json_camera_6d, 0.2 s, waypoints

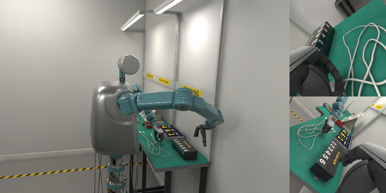R 342 267 1265, -5 95 30, -22 -30 93, 96, tips 15 -12 123, 21 106 124, 4 106 125. L 119 372 1679, 4 99 10, -69 -5 73, 0, tips 18 -38 106, 20 -52 108, 6 -44 64. Base. Camera 706, 2 -98 -19
{"right": {"position": [0.342, 0.267, 1.265], "rotation": [-0.975, 0.020, -0.223, -0.219, -0.303, 0.927], "gripper": 0.096, "thumb": [0.015, -0.012, 0.123], "index": [0.021, 0.106, 0.124], "middle": [0.004, 0.106, 0.125]}, "left": {"position": [0.119, 0.372, 1.679], "rotation": [-0.727, 0.099, -0.680, -0.686, -0.048, 0.726], "gripper": 0.000, "thumb": [0.018, -0.038, 0.106], "index": [0.020, -0.052, 0.108], "middle": [0.006, -0.044, 0.064]}, "base": [0.000, 0.000, 0.000]}

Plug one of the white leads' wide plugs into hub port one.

{"right": {"position": [0.342, 0.267, 1.264], "rotation": [-0.976, 0.019, -0.215, -0.210, -0.302, 0.930], "gripper": 0.096, "thumb": [0.015, -0.012, 0.123], "index": [0.021, 0.106, 0.124], "middle": [0.004, 0.106, 0.125]}, "left": {"position": [0.129, 0.378, 1.649], "rotation": [-0.835, 0.066, -0.547, -0.550, -0.058, 0.833], "gripper": 0.000, "thumb": [0.019, -0.042, 0.103], "index": [0.020, -0.046, 0.105], "middle": [0.006, -0.044, 0.063]}, "base": [0.000, 0.000, 0.000]}
